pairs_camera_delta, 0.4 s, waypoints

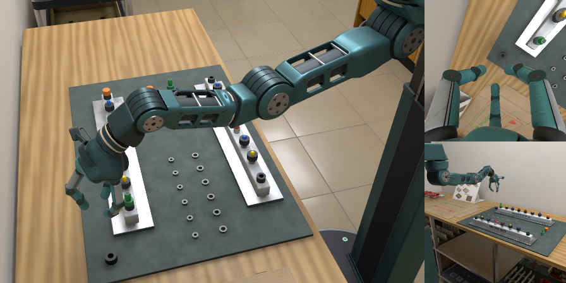R -230 125 974, -20 77 60, 94 -3 35, 39, tips 0 -28 152, 24 14 152, -24 14 152. Base. Camera 1804, 0 -75 -66

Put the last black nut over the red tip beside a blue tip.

position x=+0 y=+76 z=+66 grip=-1 thumb thumb_x=+0 thumb_y=+0 thumb_z=+0 index index_x=+0 index_y=+0 index_z=+0 middle middle_x=+1 middle_y=+0 middle_z=+0 | base forward=+0 left=+0 turn_left=+0.0
